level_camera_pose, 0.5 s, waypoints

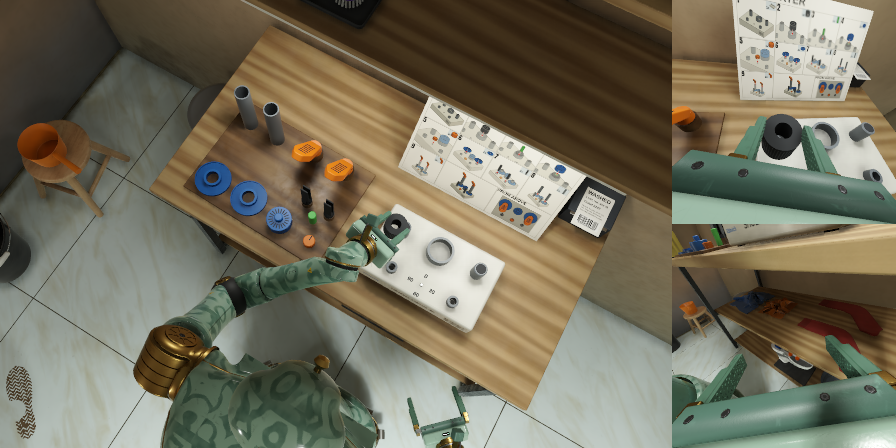R 254 1564 17, -20 37 90, 97 -5 24, 110. L 140 1280 402, 61 53 59, 69 1 -72, 49. Base. Camera 2266, 0 95 30, 100 0 0
R564891254480537590597495524110 L535820350561553559569501428049 B500500500

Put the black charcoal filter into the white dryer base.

R563891254 L561827342568553550559500420039
